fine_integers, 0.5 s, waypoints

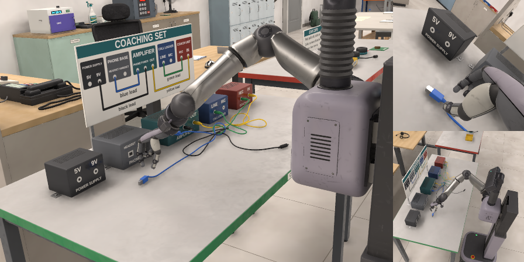R 569 24 48, -3 25 -97, 99 13 0, 12, tips 13 21 104, 13 56 105, 5 37 63, -8 34 56. Base. Camera -224 855 546, 56 -76 -34, -82 -58 -6
56868,2434,4765,-19324,-22111,-2526,1245,1288,2144,10427,1285,5636,10491,522,3661,6293,-835,3401,5585,0,0,0

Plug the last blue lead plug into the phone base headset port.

56962,3765,1572,-19167,-22234,-2506,1254,1301,2157,10410,1263,5671,10494,537,3696,6252,-834,3401,5595,-3,-15,0
